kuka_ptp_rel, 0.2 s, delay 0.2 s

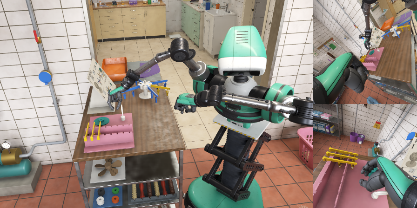R joints 155 3 125 107 -91 -31 -51, 478 -565 157, 29 19 -94, 55 -83 0, 14, tips 15 32 124, 23 61 125, 6 61 125, -10 40 66, -21 39 59. L joints -50 145 82 97 147 -46 -39, 452 -80 305, 0 -36 -93, -2 93 -36, 0, tips 21 -44 80, 17 -48 124, 6 -44 74, -10 -40 66, -22 -39 60. Torso joints 191. Base. Camera 1230 525 907, -62 -61 -49, -69 72 -4

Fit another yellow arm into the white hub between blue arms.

R: PTP_REL {A1 -4.07, A2 1.92, A3 2.38, A4 -7.42, A5 -1.84, A6 -2.20, A7 1.39}
R: GRIP(14.3)
L: PTP_REL {A1 -0.08, A2 -0.07, A3 -0.01, A4 0.03, A5 0.01, A6 0.01, A7 -0.08}
